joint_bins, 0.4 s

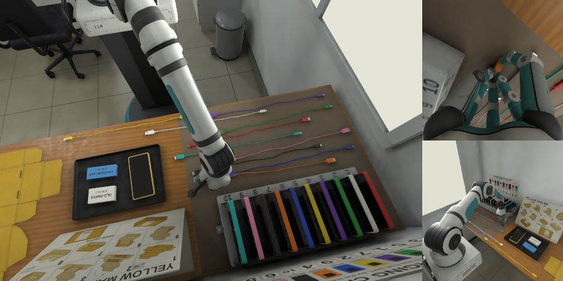R joints -21 70 60 -1 50 -137, 700 236 839, 0 -2 -100, -93 37 -1, 0, tips 0 -7 149, 36 -12 146, 7 3 150, -3 7 151, -9 -1 151. Torso joints 770. Base. Camera 864 203 1599, -38 6 -92, 20 98 -2

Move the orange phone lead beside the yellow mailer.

119 129 114 102 155 151 10 128 128 128 128 128 128 128 128 128 128 128 128 128 128 128 128 128 128 128
